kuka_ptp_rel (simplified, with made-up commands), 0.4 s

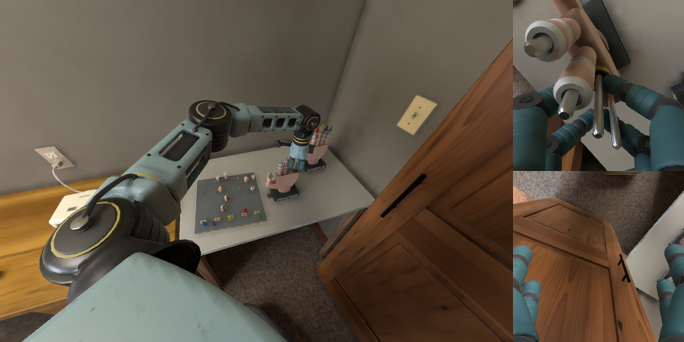R joints 161 26 -126 69 -34 115 126, 398 -190 605, 0 0 -100, 0 100 0, 112, tips 19 -66 131, 19 66 131, -19 66 131, -19 -66 131. L joints 92 31 -106 60 -80 78 52, 597 240 161, -1 -1 -100, 91 42 -1, 7, tips 18 11 130, 19 -12 131, -19 -6 130, -19 6 130. Torso joints 710. Base. Head 39 46. Camera 117 51 651, 54 44 -72, 63 -78 0

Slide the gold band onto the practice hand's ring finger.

L: PTP_REL {A1 0.34, A2 0.17, A3 0.10, A4 0.19, A5 0.06, A6 0.36, A7 0.01}
L: GRIP(19.5)
L: SET_thumb({thumb_x -0.1, thumb_y 16.8, thumb_z 3.8})
L: SET_index({index_x 0.0, index_y -19.1, index_z 5.2})
L: SET_middle({middle_x 0.0, middle_y -25.8, middle_z 5.9})
L: SET_ring({ring_x 0.0, ring_y 26.0, ring_z 5.9})
